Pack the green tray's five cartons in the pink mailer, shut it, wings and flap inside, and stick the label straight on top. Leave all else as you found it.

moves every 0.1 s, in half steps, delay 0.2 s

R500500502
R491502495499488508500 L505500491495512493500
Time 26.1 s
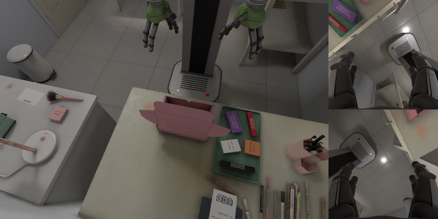C562 R485617397500600500427500431126t518426647i518574647m482574647r482426647e490580470 L562616380498600499435500576126t518574647i518426647m482426647r482574647e587582448

R474506484495470522500 L514502474487532480500
R465506475494456529500e500504498 L517502462481544473500e496518485
R462504471495452534500 L518500456482548469500
R464502467495452534500 L514498453482548469500
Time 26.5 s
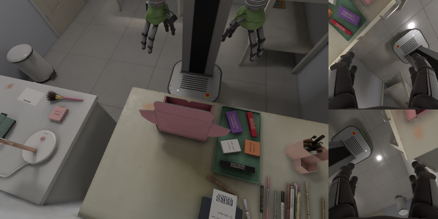C562 R482618395491600497438492422126t518426647i518574647m482574647r482426647e490580469 L564617377507600493447509585126t518574647i518426647m482426647r482574647e587583447

R466498465495454534500 L511494451482548469500
R467496463497454536500 L509490449482548467500
R467494463499454536500 L507488448482546465500
R469492462499456536500 L505486450482546465500
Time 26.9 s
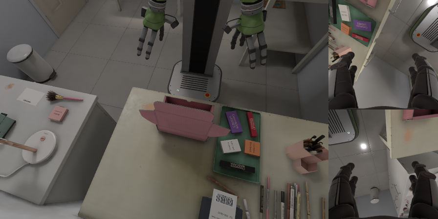C562 R473618387470595488472479406126t518426647i518574647m482574647r482426647e490582468 L567616366523594475484529594126t518574647i518426647m482426647r482574647e586587444

R471492460499456536500 L503486450482546465500
R473492458499456536500 L501484450482544465500
R473490458501456538500 L501486450483544461500
R475490458503458541500 L501486450483542461500e503508506
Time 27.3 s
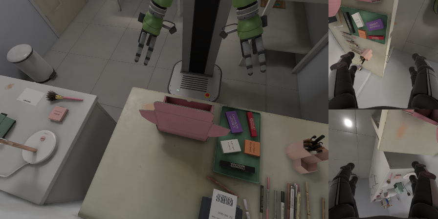C562 R466617378452584475510477403126t518426647i518574647m482574647r482426647e490584467 L569613354534583455524539589126t518574647i518426647m482426647r482574647e585590443

R475492458503458541500 L500488452485542460500
R477494459503458541500 L500490454485540458500
R479496459505460541500 L500492458485540458500
R479498461505462541500 L499492460486540456500
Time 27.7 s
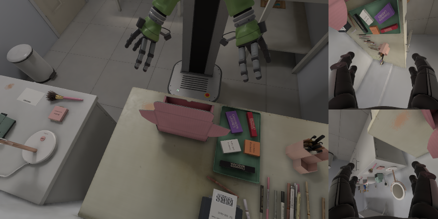C562 R460615368440569460544487411126t518426647i518574647m482574647r482426647e490587468 L569610342539566436560535572126t518574647i518426647m482426647r482574647e585592443

R481500463504462543500 L499492462486538456500
R483502463506462543500 L499494464486536456500
R484502466506464543500 L499496466486534454500
R486502468506464545500 L498498469486534452500
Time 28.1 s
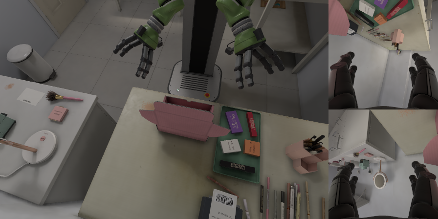C562 R456614359435552445568509427126t518426647i518574647m482574647r482426647e490590469 L568608333536547419586517548126t518574647i518426647m482426647r482574647e587595446

R488504472506464547500 L498498471486534452500
R489504474504466547500 L497498475486534454500
R491504477504466545500 L497498479486532454500
R492504481506466547500 L496498483484532451500
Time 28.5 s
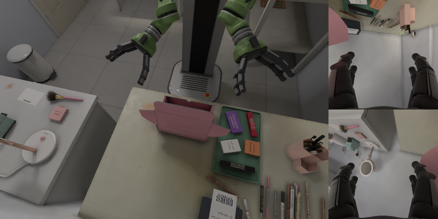C562 R453614351437534430577537448126t518426647i518574647m482574647r482426647e490593471 L567607325528527408596488525126t518574647i518426647m482426647r482574647e588597449

R494504485506468549500 L496498487483530449500
R494502487504470549500 L497494490480530451500
R493498489504470549500 L497492490480530451500
R495496491504470549500 L499490490480528451500
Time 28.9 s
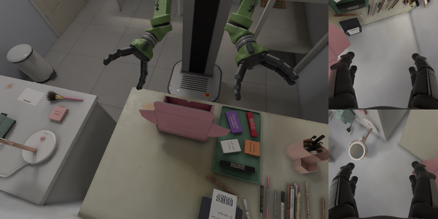C562 R452614346446516417569564468126t518426647i518574647m482574647r482426647e490596474 L566606321513510401589456507126t518574647i518426647m482426647r482574647e590599453

R495494495504470549500 L501490492483526449500
R494496497506472549500 L503492494483526449500
R492496499510472550500 L504492497485528450500
R492494501511472550500 L506494497487528448500
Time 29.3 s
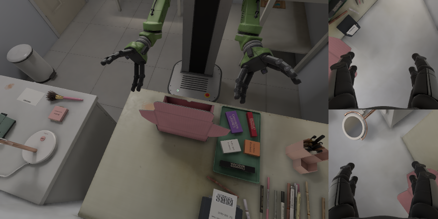C562 R451614344462503408547586483126t518426647i518574647m482574647r482426647e492600476 L565604319493496400568427499126t518574647i518426647m482426647r482574647e589602456

R492494503514474548500 L506494499489526448500
R491492505514474548500 L506494499491524446500
R489492507516474549500 L506492501495524445500
R489490507518474549500e496490481 L504490501497524445500e495500477
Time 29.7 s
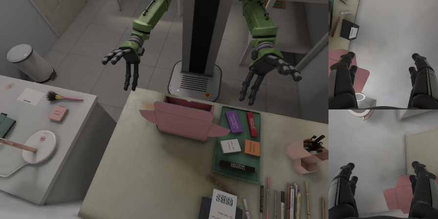C562 R450613344480501402515599498126t518426647i518574647m482574647r482426647e493606476 L566603318472493404535407496126t518574647i518426647m482426647r482574647e587606456

R491488509520474549500 L502488502499524445500
R490484511520476549500 L502484502499522445500
R488482513518476549500 L502482502499520443500
R486480516518476549500 L502480502499518443500
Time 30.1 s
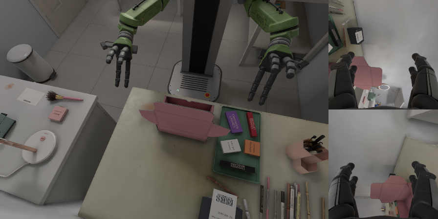C562 R448611345497510401479597510126t518426647i518574647m482574647r482426647e493605472 L566601318456506410495400496126t518574647i518426647m482426647r482574647e585606451

R483480520520476547500 L501480504501516444500
R483478524520476547500 L503480504502516442500
R482476526520476549500 L503482504502514442500
R482474528520474549500 L503484504502514442500
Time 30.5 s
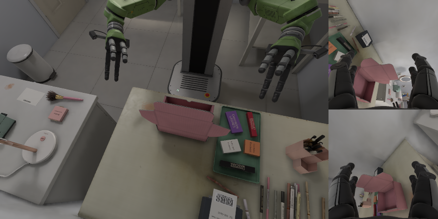C562 R445608348508524403444581516126t518426647i518574647m482574647r482426647e490603468 L566598319452526416455411499126t518574647i518426647m482426647r482574647e586604445

R482474532520474549500 L503486506502514442500
R481476534520474547500 L501488506502514442500
R481476534520474547500 L499490506504512442500
R481476534520474549500 L497490508504512442500e494490467
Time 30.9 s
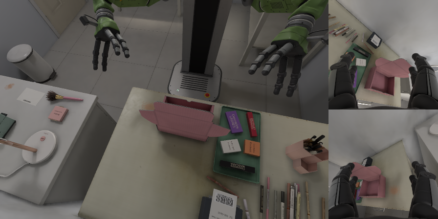C562 R441603355513541410417554513126t518426647i518574647m482574647r482426647e486601463 L567596319459546421422438504126t518574647i518426647m482426647r482574647e587601439

R483476534520476549500 L497488510504512442500e492490469
R481474534520476547500 L497484510504512442500e488490468
R479472534520476547500 L497478510504512442500
R485480524515482536500 L499482510502508458500
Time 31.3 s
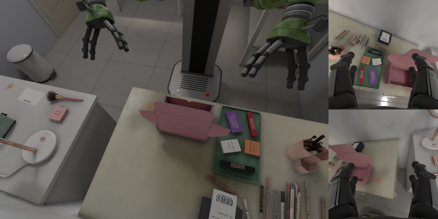C562 R437599362511557419402520502126t518426647i518574647m482574647r482426647e481598460 L567594321476562425404476511126t518574647i518426647m482426647r482574647e586599432

R494490511 L499490506501504480500
R501496504501498504500
hold
hold
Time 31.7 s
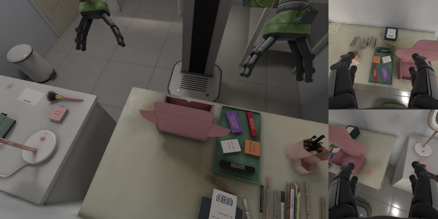C562 R434596366506566425400500492126t518426647i518574647m482574647r482426647e479595457 L567592322488567427401500516126t518574647i518426647m482426647r482574647e584597428

hold
hold
R502498502
L501498504
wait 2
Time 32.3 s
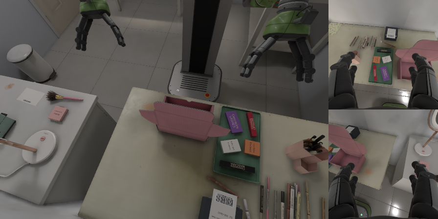C562 R434596366506566425400500492126t518426647i518574647m482574647r482426647e479595457 L567592322488568427401500516126t518574647i518426647m482426647r482574647e584597428

hold
B501501501
B507508503
B515518507
B520525510
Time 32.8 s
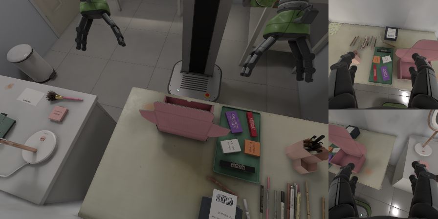C562 R435596366506566425400500492126t518426647i518574647m482574647r482426647e479595457 L567592322488568427401500516126t518574647i518426647m482426647r482574647e584597428

L512508489 B517522509
R509500493 B509512505
hold
hold
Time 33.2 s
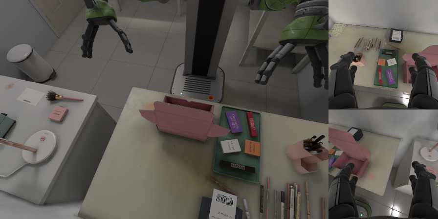C562 R444596354508566425401500490126t518426647i518574647m482574647r482426647e486595447 L578592314490568427401500514126t518574647i518426647m482426647r482574647e591597421

hold
hold
hold
hold
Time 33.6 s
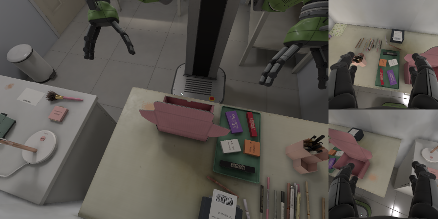C562 R444596355508566425401500490126t518426647i518574647m482574647r482426647e487595447 L578591315490567427401500514126t518574647i518426647m482426647r482574647e592597421

hold
hold
hold
hold
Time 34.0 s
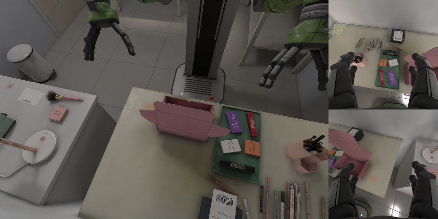C562 R445596353508566425401500489126t518426647i518574647m482574647r482426647e487595446 L579593313490568427401500513126t518574647i518426647m482426647r482574647e592597420

R500502502 L500502502
R502512498e498512498 L502512498e500512498
R502524498e498526498 L502526498e500526498
R502536500e500538500 L502538500e500538500
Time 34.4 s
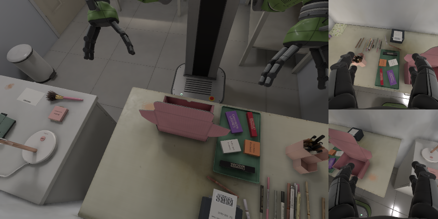C562 R444596354508566425401500489126t518426647i518574647m482574647r482426647e487595447 L578592314490567427401500513126t518574647i518426647m482426647r482574647e592597420

R502546502e502544502 L502546502e499544504
R499552504e504546503 L501552504e501548506
R499548504e502546500 L499548504e500546502
R500544502e500546500 L500544502e500546500
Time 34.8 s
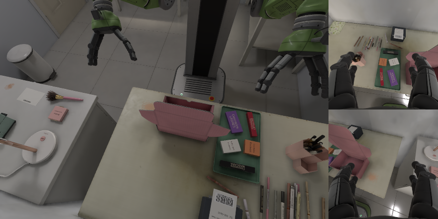C562 R445604354508566425401500489126t518426647i518574647m482574647r482426647e487602447 L578600313490568427401500513126t518574647i518426647m482426647r482574647e592604421

R502542502e498546498 L502542500e500544498
R502542502e498544500 L502542500e500544498
R502540502e500542500 L502540502e500544498
R502542502e500544500 L499542504e500544500
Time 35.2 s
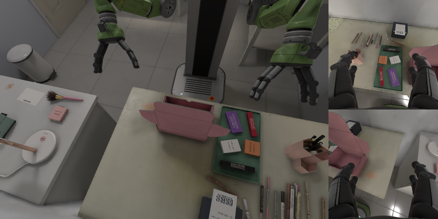C562 R445614354508566425401500489126t518426647i518574647m482574647r482426647e487612447 L578610314490568427401500513126t518574647i518426647m482426647r482574647e592614421

R500544502e500544500 L500544502e500544500
R500542502e498544498 L500544502e500544498
R500542500e498544498 L502542502e500544498
R502542500e500544498 L502542502e500544498
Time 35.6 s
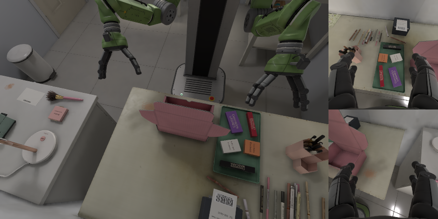C562 R445623354508566425401500489126t518426647i518574647m482574647r482426647e487622447 L578620314490568427401500513126t518574647i518426647m482426647r482574647e592623421

R502536502e498542498 L502536500e499542496
R502522502e497534496 L502524500e499534492
R500510502
hold
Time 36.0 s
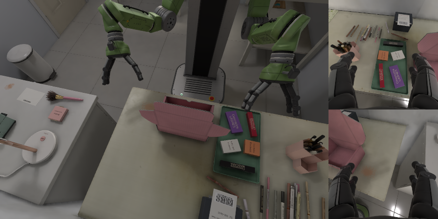C562 R445632354508566425401500489126t518426647i518574647m482574647r482426647e487631447 L578628314490568427401500513126t518574647i518426647m482426647r482574647e592632421

hold
R502500502 L499502504
hold
Rt500502500i500498500m500498500r500502500 L500502500t500498500i500502500m500502500r500498500
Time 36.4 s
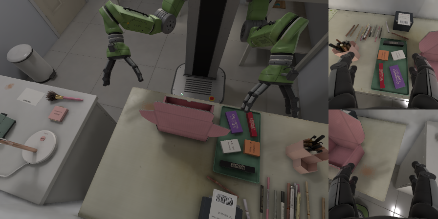C562 R445634354508566425401500489126t518426647i518574647m482574647r482426647e487633447 L578630314490567427401500513126t518574647i518426647m482426647r482574647e592634420

Rt500508500i500492500m500492500r500508500 L498516482500504500500t500492500i500508500m500508500r500492500
Rt500512500i500488500m500488500r500512500 L497534459502508500500t500488500i500512500m500512500r500488500
Rt500511500i500489500m500489500r500511500 L496552439502510500500t500489500i500511500m500511500r500489500
Rt500508500i500489500m500489500r500511500 L494562427502512500500t500492500i500511500m500511500r500489500
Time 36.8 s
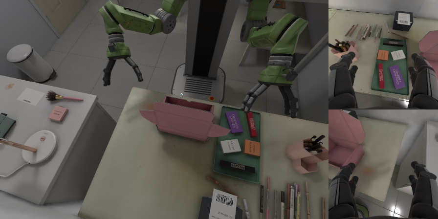C562 R445634354508566425401500489125t518429647i518570647m482570647r482430647e487633447 L578631312489568427401500514126t518571647i518429647m482429647r482571647e592635419

Rt500506500i500489500m500489500r500511500 L493566428502512500500t500494500i500511500m500511500r500489500
Rt500505500i500489500m500489500r500511500 L494562439500510500500t500495500i500511500m500511500r500489500
Rt500505500i500489500m500489500r500511500 L493552459500506500500t500495500i500511500m500511500r500489500
Rt500507500i500489500m500489500r500511500 L495540475498504500500t500493500i500511500m500511500r500489500
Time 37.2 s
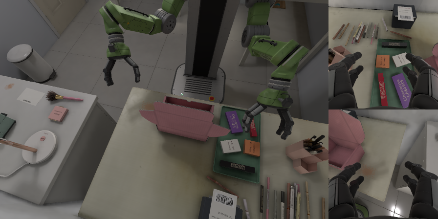C562 R445634354508566425401500489098t518442647i518556647m482556647r482444647e487633447 L577644298484570430403500522098t518558647i518444647m482444647r482556647e592635411

Rt500508500i500489500m500489500r500511500 L497524490498502500500t500492500i500504500m500504500r500496500
Rt500509500i500489500m500489500r500511500 Lt500491500i500504500m500504500r500496500
Rt500509500i500488500m500488500r500512500 Lt500491500i500504500m500504500r500496500
Rt500509500i500488500m500488500r500512500 Lt500500499i500507500m500507500r500493500
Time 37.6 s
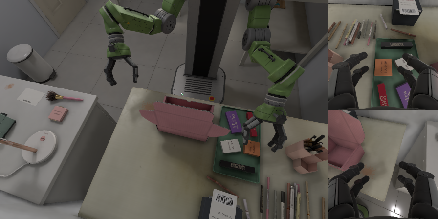C562 R445634354508566425401500489076t518450647i518542647m482542647r482458647e487633447 L576653291482570431403500526078t518550647i518456647m482456647r482544647e592636407

Rt500509500i500487500m500487500r500513500 Lt500488499i500525496m500525496r500475496
Rt500511500i500489500m500489500r500511500 L501510496t500498500i500500499m500500499r500500499
Rt500512499i500494499m500494499r500506499 L497530490t500498500i500494500m500494500r500506500
Rt500513499i500496499m500496499r500504499 L498542486500498500500
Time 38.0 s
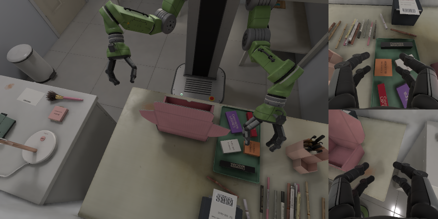C562 R445634354508566425401500489051t518462647i518528647m482528647r482472647e487633447 L575653291482569430403500526061t518542646i518465646m482465646r482535646e592636407

Rt500504499i500492498m500492498r500508498 L498540486
Rt500514495i500476491m500476491r500524491 L501528490
Rt500503500i500501500m500501500r500499500 L509516495
Rt500508499i500493498m500493498r500507498 L513512496
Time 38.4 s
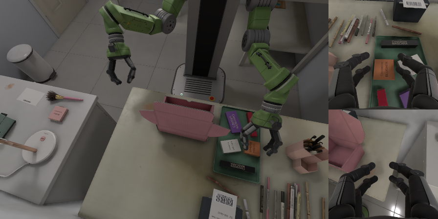C562 R445634354508566425401500489029t518475646i518520646m482520646r482480646e487633447 L575660288482570430403500525064t518540646i518460646m482460646r482540646e592636406

Rt500497502i500513504m500513504r500487504 L512512498
Rt500498502 L508510499
hold
Ri500504501m500504501r500496501
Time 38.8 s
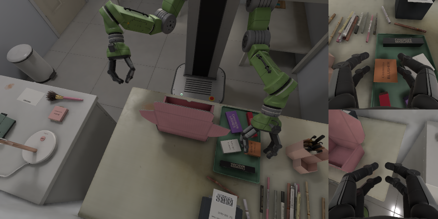C562 R445634354508566425401500489014t518482645i518512644m482512644r482488644e487633447 L577664287482569430403500525064t518540646i518460646m482460646r482542646e592637406

Lr500498500
Lt500499500i500501500m500501500r500499500
Lt500495500i500505500m500505500
Lr500501500
Lt500495500i500505500m500505500r500501500
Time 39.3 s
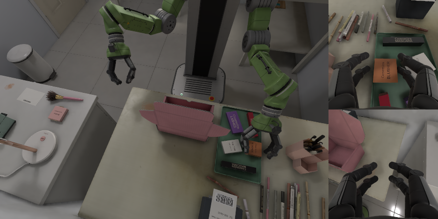C562 R445634354508566425401500489026t518479647i518521646m482521646r482479646e487633447 L577664287482569430403500525064t518540646i518460646m482460646r482541646e592637406

Lt500499500i500501500m500501500r500499500
Lt500496499i500506499m500506499r500492499
Lt500498500i500503500m500503500r500497500
Lt500499500i500501500m500501500r500499500
Lt500497500i500504500m500505500r500495500
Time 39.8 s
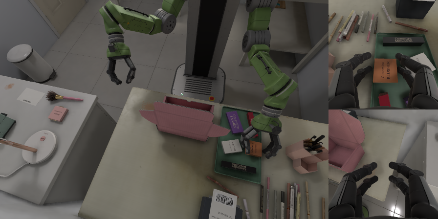C562 R445634354508566425401500489026t518479647i518521646m482521646r482479646e487633447 L577664287482569430403500525053t518534646i518465646m482465646r482540646e592637406

Lt500495499i500507499m500508499r500492499
Lt500494499i500508499m500509499r500490499
L499482504t500502500i500497500m500500501r500493500
L497454508t500504501i500494501r500493500
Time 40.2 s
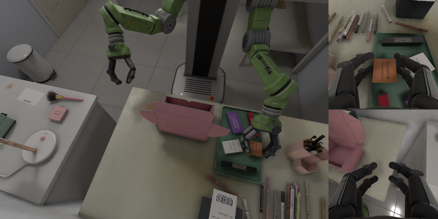C562 R445634354508566425401500489026t518479647i518521646m482521646r482479646e487633447 L577664287482569430403500525044t518530646i518470646m482468646r482539646e592637406

L490434517i500494501m500499500r500493500
L480430528r500493500
L467438538m500503499
L455440547
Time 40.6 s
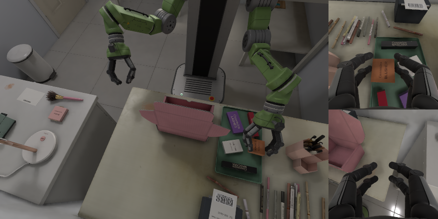C562 R445634354508566425401500489026t518479647i518521646m482521646r482479646e487633447 L576656288482569430403500525048t518532646i518468646m482465647r482535647e592636406

L442448555m500505499
L427452561502502500500m500506499r500495499e481500524
L415460563e477502519
L407470560m500506499
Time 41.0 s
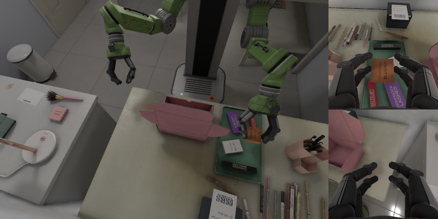C562 R445634354508566425401500489026t518479647i518521646m482521646r482479646e487633447 L567644298482569430403500525049t518532646i518468646m482464647r482533647e590634410

L402482552m500507499r500494499
L396490541500502500500
L392494526m500508499
L389500513
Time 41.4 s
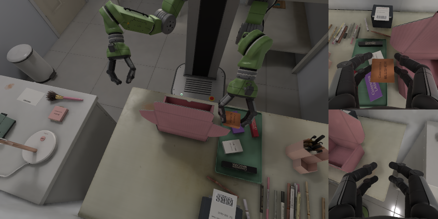C562 R445634354508566425401500489026t518479647i518521646m482521646r482479646e486633446 L548638310482570431403500525049t518532646i518468646m482465647r482533647e585634414

L395506502m500509499
L404510493
L420512491
L442514496m500509498
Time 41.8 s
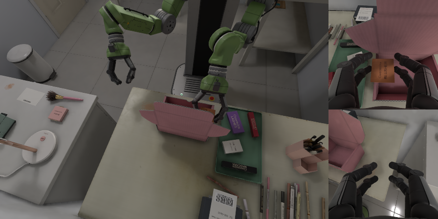C562 R445634354508566425401500490026t518479647i518521646m482521646r482479646e487633446 L525638313482570431403501526049t518532646i518468646m482465647r482533647e576632411

L468510500r500492498
Lm500509498
Lm500509499
L504498501
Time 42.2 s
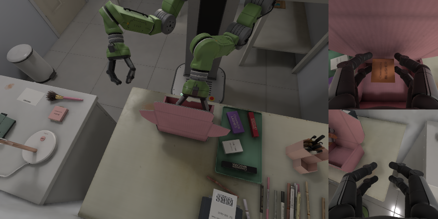C562 R444634354508566425401500489026t518479647i518521646m482521646r482479646e487633446 L512641312482570431403501526049t518532646i518468646m482467646r482534647e569630408

L502498500r500491499
hold
Lm500510498r500490498
L504496501
hold
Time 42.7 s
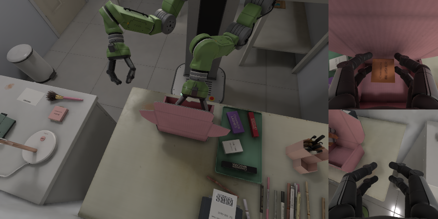C562 R444634354508566425401500489026t518479647i518521646m482521646r482479646e487633446 L512641311482570431403500526049t518532646i518468646m482467647r482534647e569630408

Lr500489498
hold
Lm500511498
L498502502
L487512506r500488498
L477524509
